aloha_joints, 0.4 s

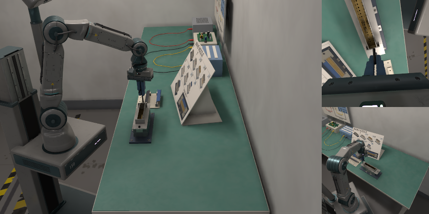R joints -38 6 5 111 0 63 122, 358 275 139, 0 0 -100, -98 -19 0, 4. Torso joints 361. Base. Camera 1124 -1031 909, -40 78 -49, 90 43 -5
[-0.655, 0.102, 0.095, 1.935, -0.007, 1.106, 2.132, 0.04, 0.361, 0.000, 0.000, 0.000]

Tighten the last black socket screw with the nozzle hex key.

[-0.702, 0.088, 0.065, 1.952, -0.007, 1.102, 2.897, 0.00, 0.361, 0.000, 0.000, 0.000]
